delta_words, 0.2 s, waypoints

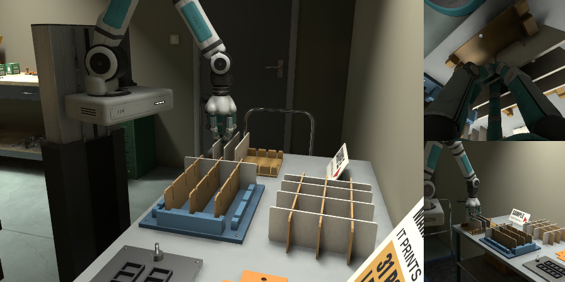R 29 336 1174, 0 100 0, 96 0 -29, 11, tips 0 -9 147, 10 -3 150, 8 13 147, -8 13 147, -10 -3 149. Base. Camera 416, 0 28 96, 100 0 0

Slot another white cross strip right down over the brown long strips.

R right 1 up 21 tipaway 0 close 11t500504498i493503494m497494497r503494497l507503495 B500500500
